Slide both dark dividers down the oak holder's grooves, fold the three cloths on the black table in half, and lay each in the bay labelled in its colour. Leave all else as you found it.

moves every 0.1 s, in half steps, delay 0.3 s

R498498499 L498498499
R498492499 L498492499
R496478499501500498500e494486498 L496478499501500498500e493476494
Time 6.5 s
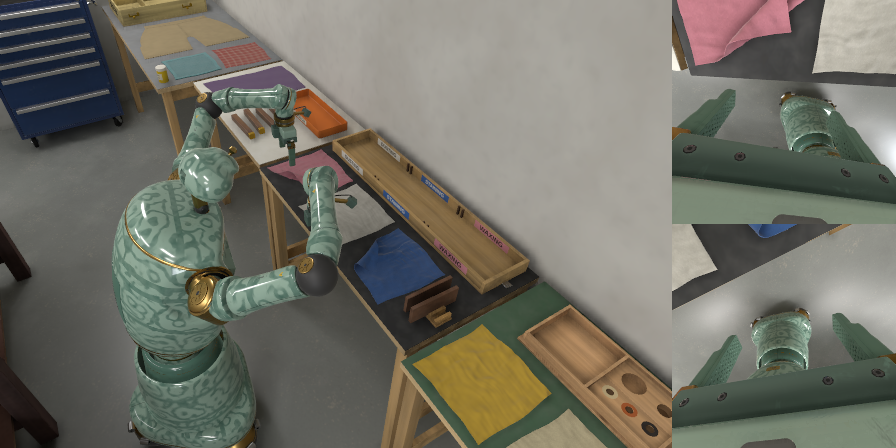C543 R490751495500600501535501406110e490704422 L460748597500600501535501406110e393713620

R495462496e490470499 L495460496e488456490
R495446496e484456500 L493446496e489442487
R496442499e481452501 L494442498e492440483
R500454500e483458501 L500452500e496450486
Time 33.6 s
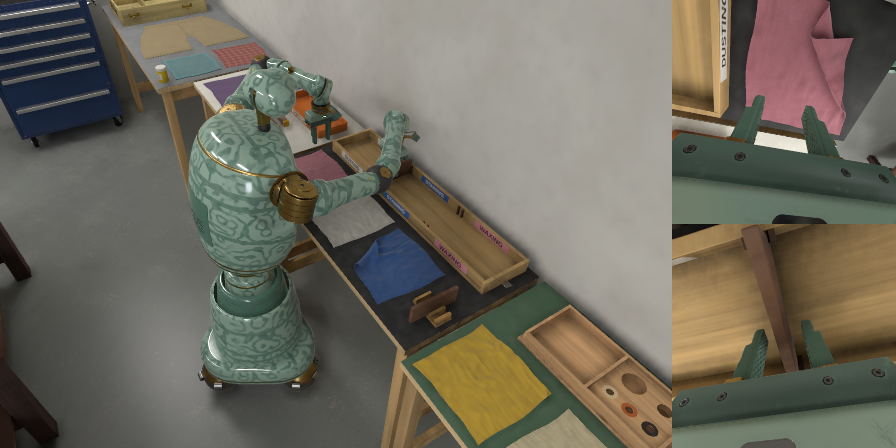C543 R554784622499600500550501414042e534739552 L489760639500600500414500450046e432708685

R500466500
R499446498
R499438487e510476493
R500448469
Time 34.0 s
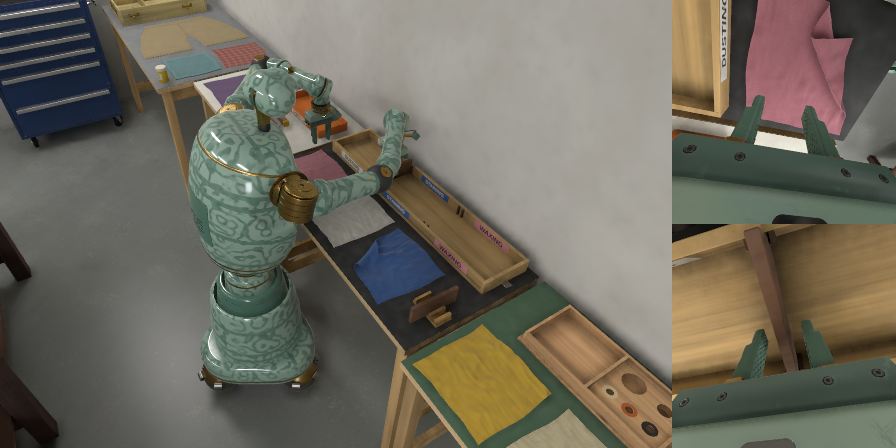C543 R554780622500600501550501414042e535738552 L489760638500600500414500450046e432708685

R504464443
R503480416
R502494397
R502502388
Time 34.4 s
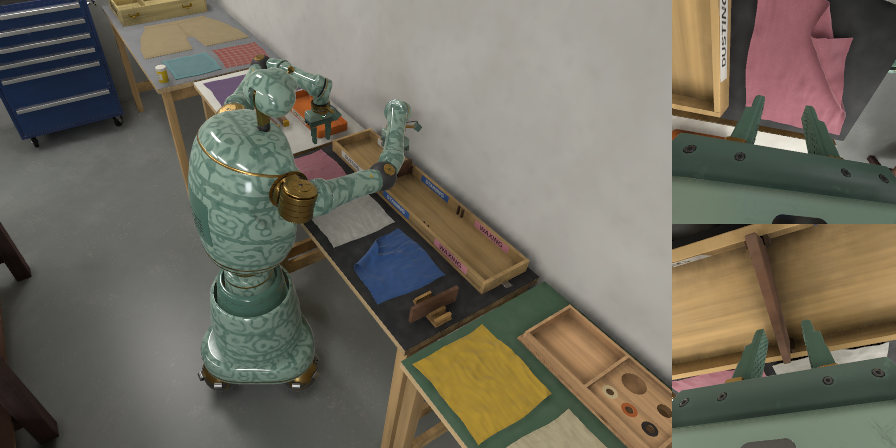C543 R554770617500600501550501414042e537734550 L489760638500600500414500450046e432708685

R503502387e533508391
R503502387497502503500e524506391
R505502387e516502392
R505502387e508500390
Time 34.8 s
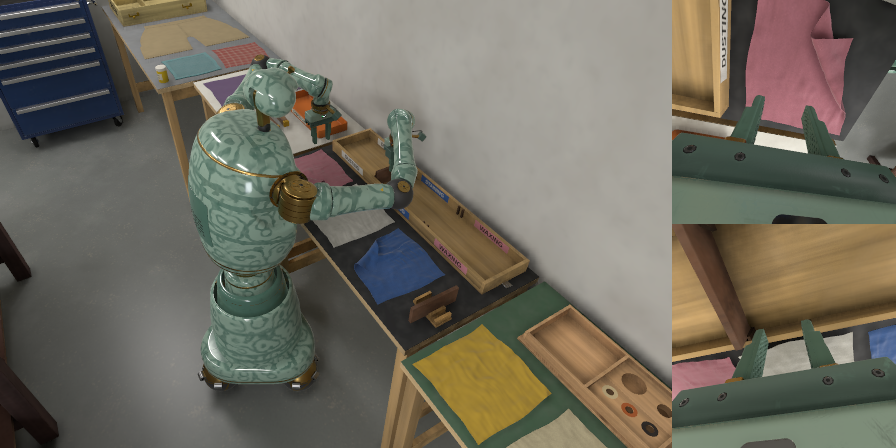C543 R556768593501600502550501414042e549736524 L489760638500600500414500450046e432708685

R503500387e500500390
R503502387e493500392
R505502387e485498392
R504500389e476498394
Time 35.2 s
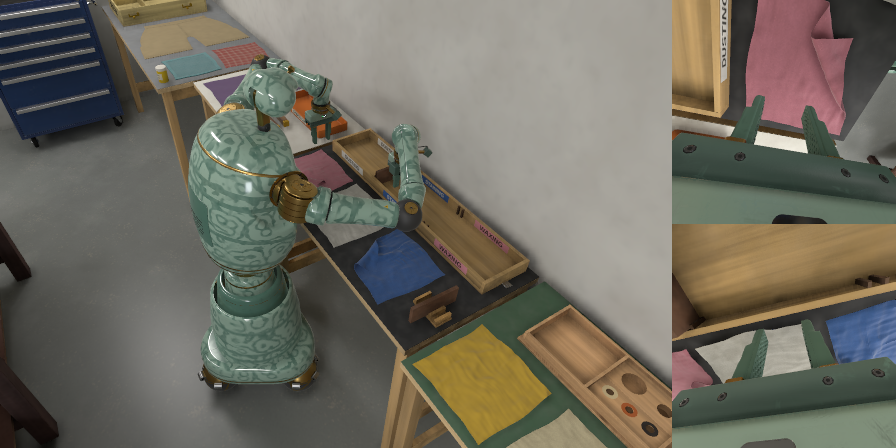C543 R557768573500600501550501413042e551736507 L489760638500600500414500450046e432708685

R503500387e469496396
R503500387e461494396
R505502387e453490400
R505502387499502502500e446484402
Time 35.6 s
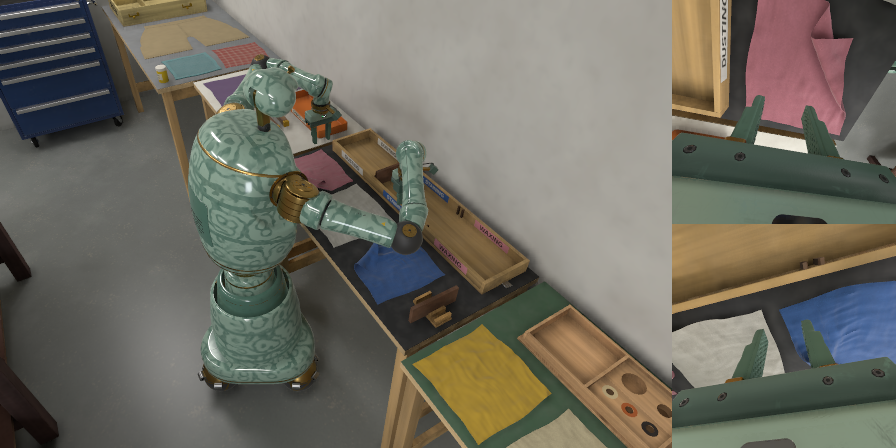C543 R558769547500600501550501413042e546736478 L489760638500600500414500450046e432708685

R505502387e439480406
R505500387
R505498387
R502500388498500499500
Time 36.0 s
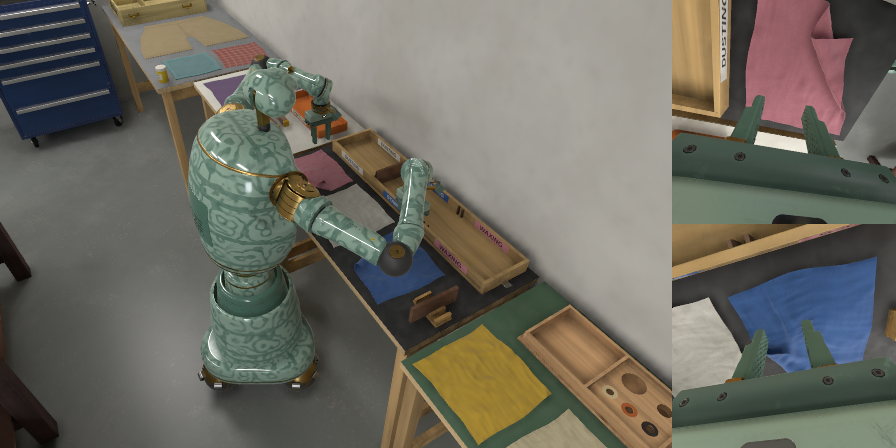C543 R560769524500600501549501413042e535734457 L489760638500600500414500450046e432708685

R504500389
R504498389
R505498387
R505500387498502499500e429440472
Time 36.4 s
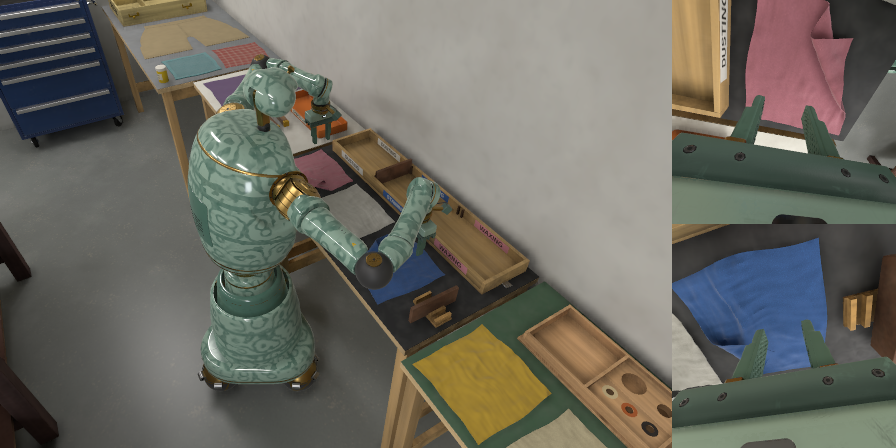C543 R561769500500600501549501413042e519721441 L489760638500600500414500450046e432708685

R503500391
R504500397
R503498416
R500498440
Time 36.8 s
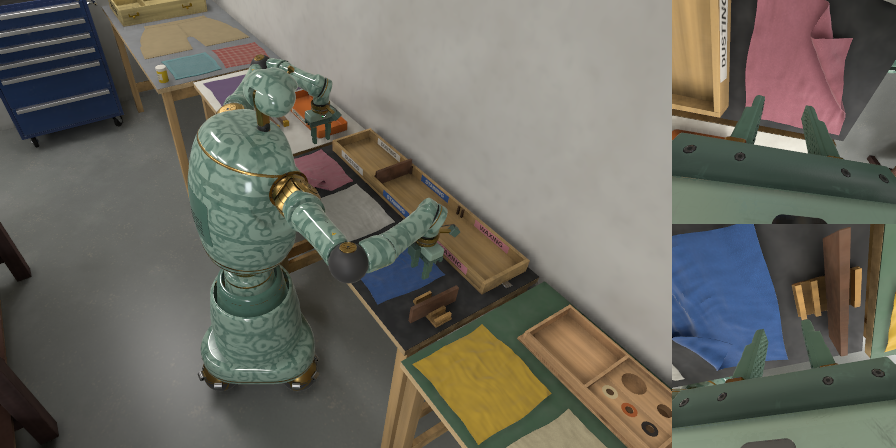C543 R562769480500600500548500412042e507709435 L489760638500600500414500450046e432708685

R501500465
R500500485
hold
hold
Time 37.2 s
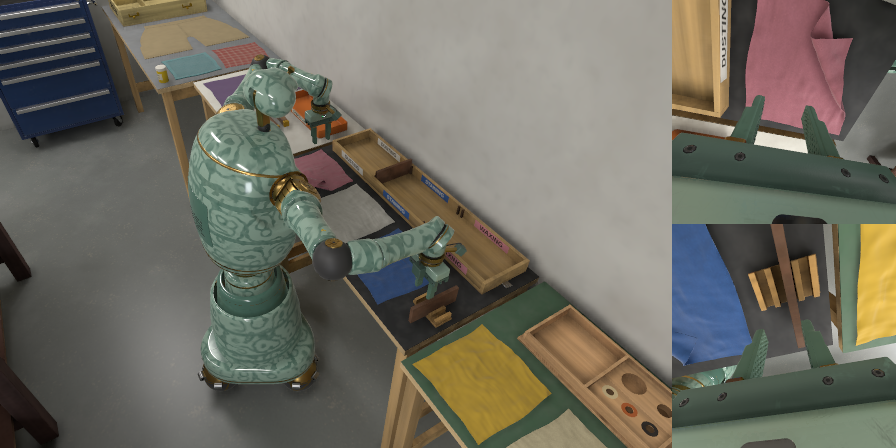C543 R563769463500600500548500412042e498703433 L489760638500600500414500450046e432708685

hold
R510506501
R520516502
R528530504
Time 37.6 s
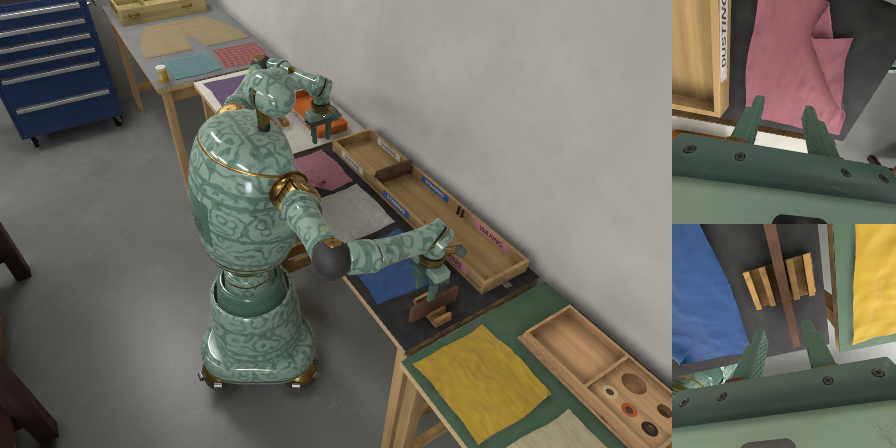C543 R563769463500600500548500412042e498703433 L489760638500600500414500450046e432708685

R530540504
R520544502
R508544500
R500534500
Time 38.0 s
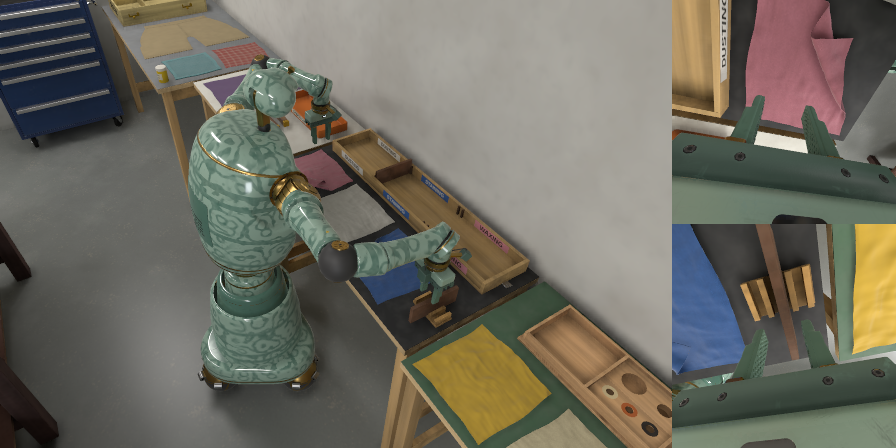C543 R568775464500600500548500412042e503707434 L489760638500600500414500450046e432708685

R498522501
R498510499
hold
hold
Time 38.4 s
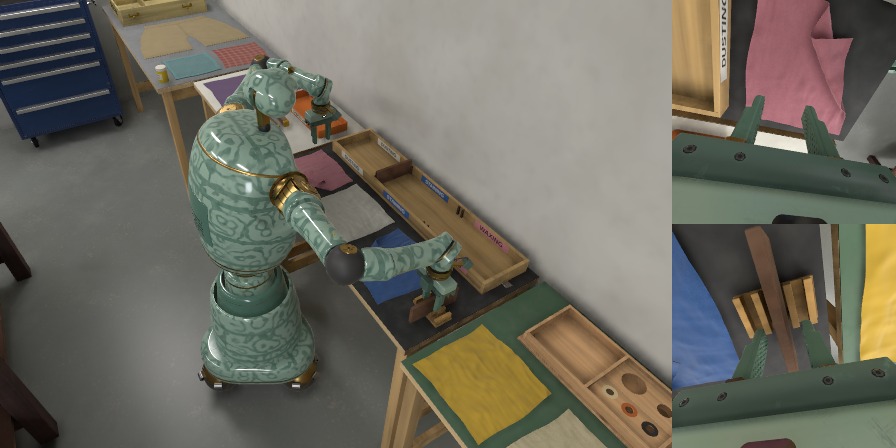C543 R569783464500600500548500412042e505709434 L489760638500600500414500450046e432708685

hold
R500498500500500500460
R500498500500500500460
R500500500500500500460
hold
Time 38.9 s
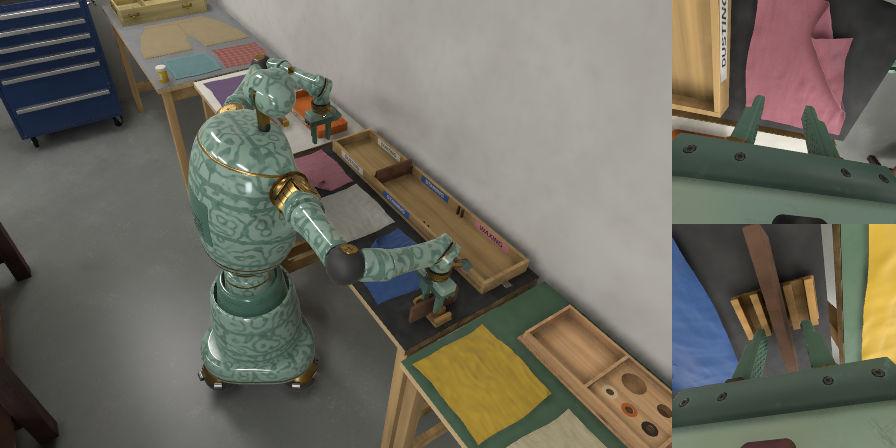C543 R569783464500600500548500412040e505709434 L489760638500600500414500450046e432708685

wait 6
R498490499
R498478499
R500460500e491500495
R501446502
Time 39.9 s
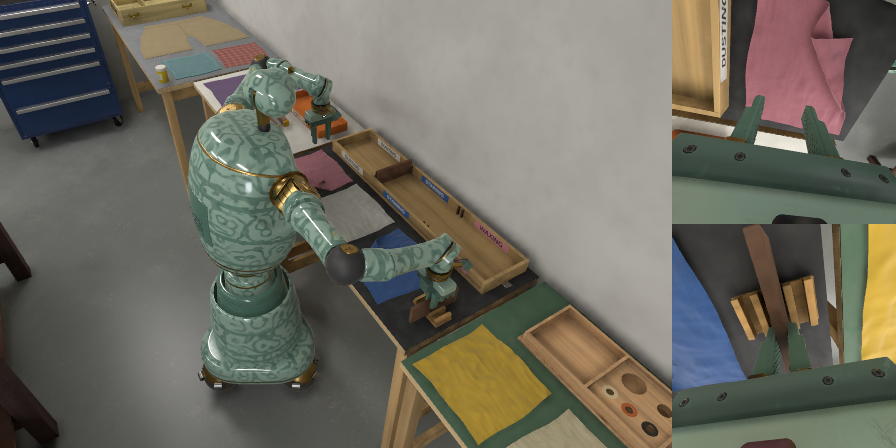C543 R569783464500600500548500412011e506709434 L489760638500600500414500450046e432708685

R504444514
R508452529
R517468557
R524482577500498500500
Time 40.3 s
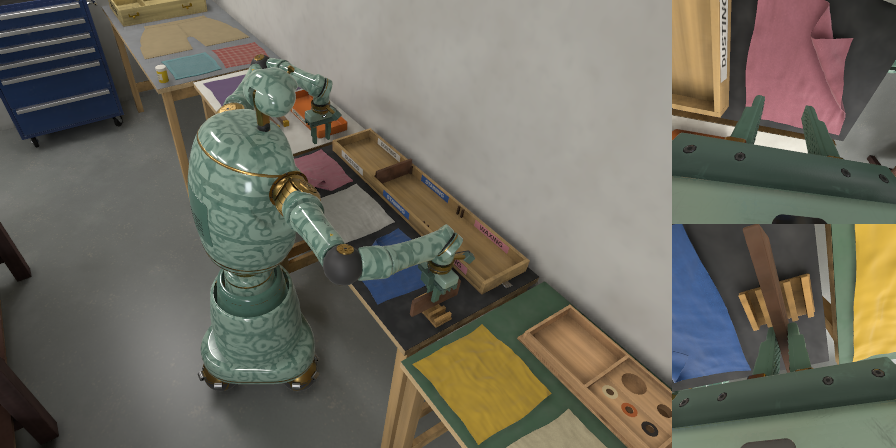C543 R570773465500600500548500412011e504708434 L489760638500600500414500450046e432708685

R529494595
R532498602
R533500605
R533498605
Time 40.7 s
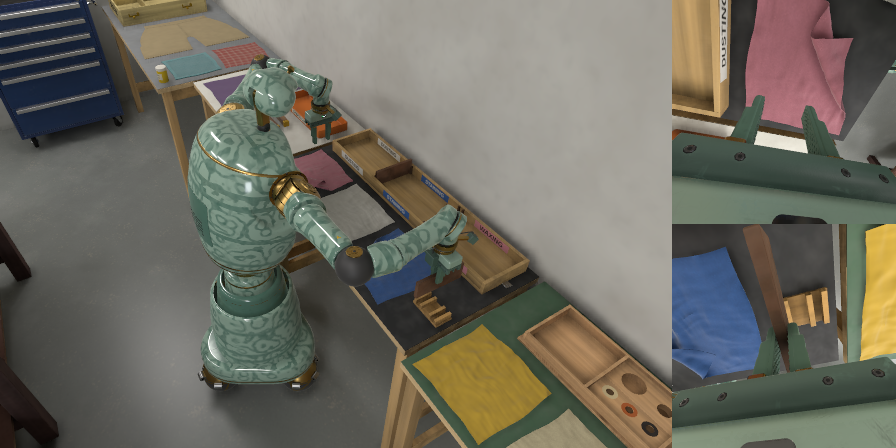C543 R574768480500600500549500413011e515716438 L489760638500600500414500450046e432708685

R533498605
R533500605501498498500
R533500605
R531498604
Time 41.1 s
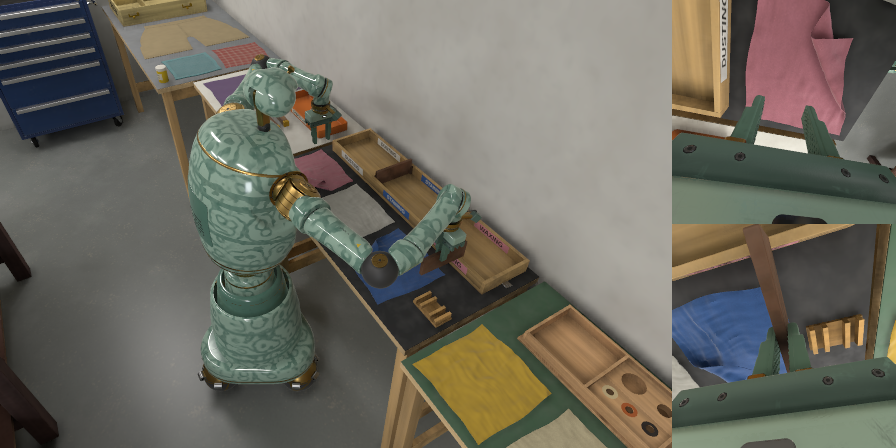C543 R580768499500600500549500413011e527728448 L489760638500600500414500450046e432708685

R532498602
R532498602
R531500598
R527500589501498498500
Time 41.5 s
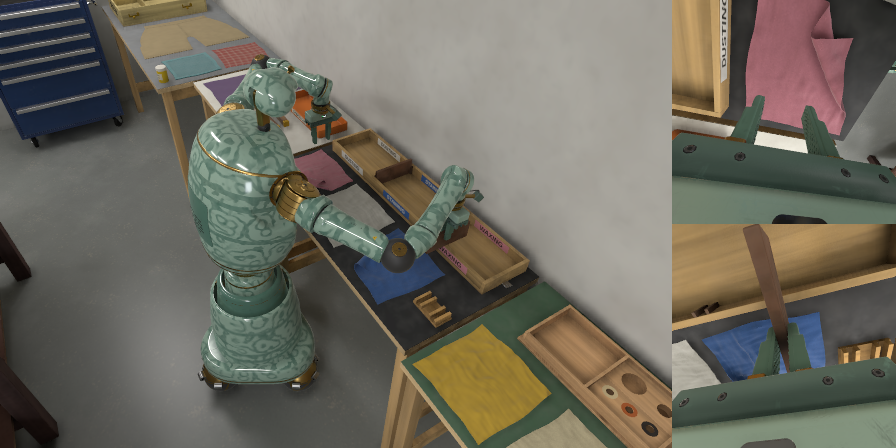C543 R588768524500600500550500413011e543736471 L489760638500600500414500450046e432708685

R521500566
R513498543
R507498521
hold
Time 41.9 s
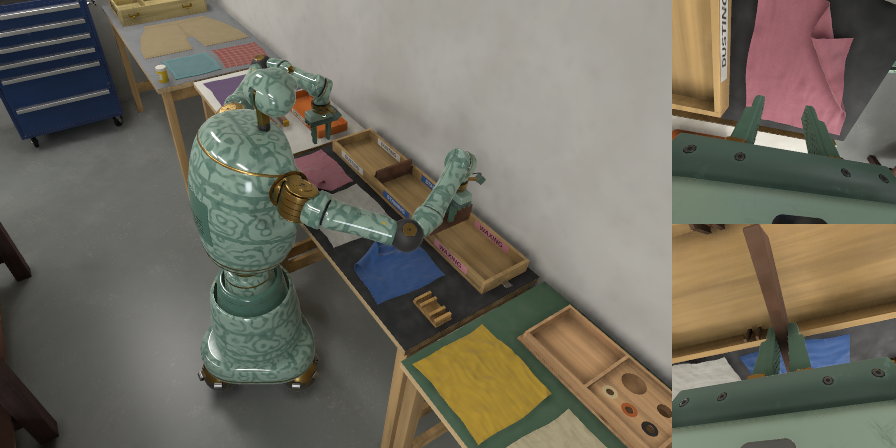C543 R593768541500600500550500414011e549736486 L489760638500600500414500450046e432708685

hold
R499500498
hold
hold
R496498513502500499500
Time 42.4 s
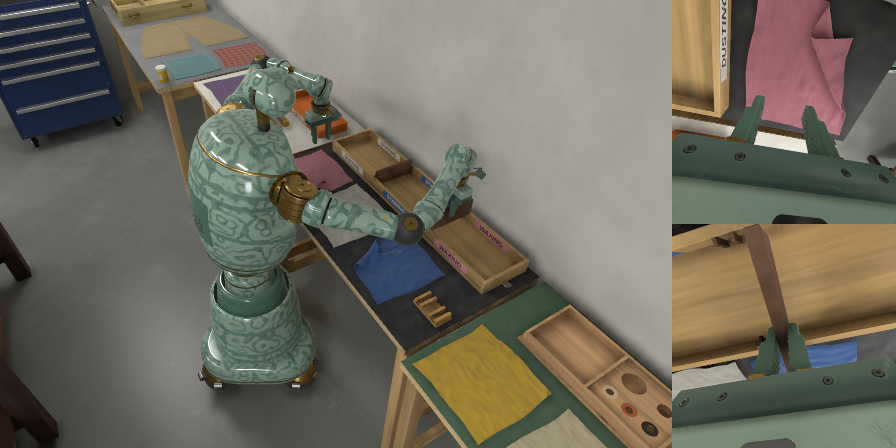C543 R594768545500600500550500414011e550736492 L489760638500600500414500450046e432708685

R493498531504500495500
R488498549505500491500
R489500555507500490500
R490508545507500491500
R493518525504500495500e496524513
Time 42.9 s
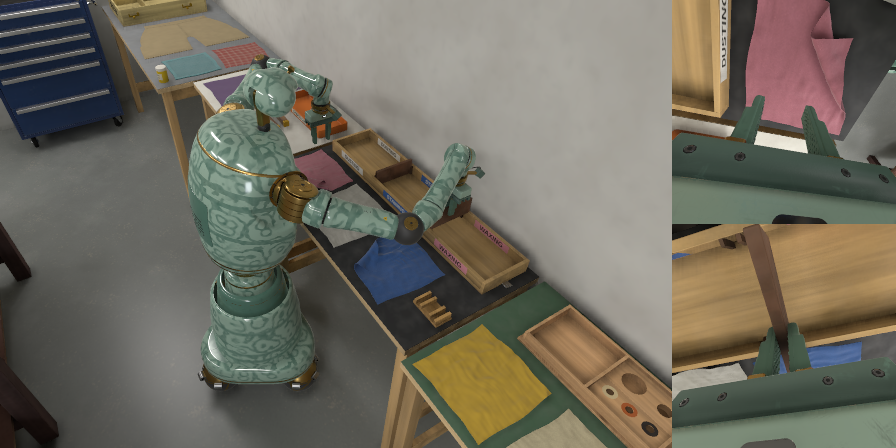C543 R594768549502600502550500414011e550737494 L489760638500600500414500450046e432708685

R495522511e496524507
R496520501
R495514496
R493510496499500502500
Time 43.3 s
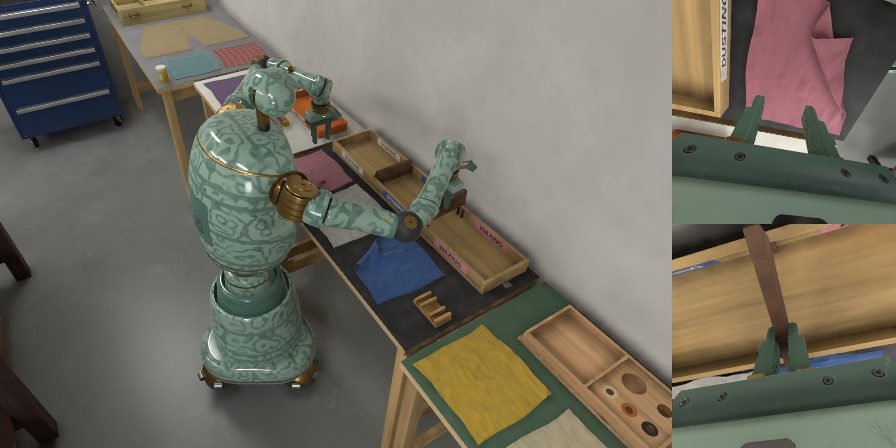C543 R592770557507600505550501414011e550740497 L489760638500600500414500450046e432708685

R497512497496500507500
R500516500495500511500
R502520501493500510500
R500522500496500507500
